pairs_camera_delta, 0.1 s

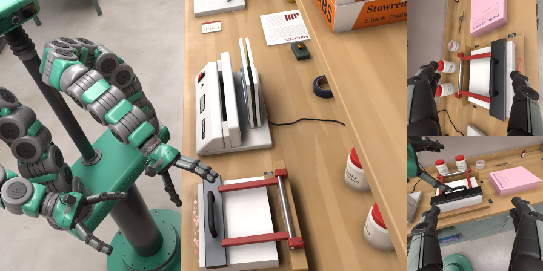R -227 220 947, 94 30 17, -14 79 -60, 126, tips 0 -75 146, 12 74 147, -12 74 147. L -26 143 980, 70 71 7, -62 55 57, 126, tips 0 75 145, 12 -74 147, -12 -74 147. Camera 1965, -16 -67 -73

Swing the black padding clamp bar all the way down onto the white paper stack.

R: position x=+0 y=+0 z=+0 | L: position x=-6 y=-14 z=-15 rotation rx=+0.0 ry=-0.1 rz=+0.1 grip=-1 thumb thumb_x=+0 thumb_y=-1 thumb_z=+1 index index_x=+0 index_y=+0 index_z=+0 middle middle_x=+0 middle_y=+0 middle_z=+0
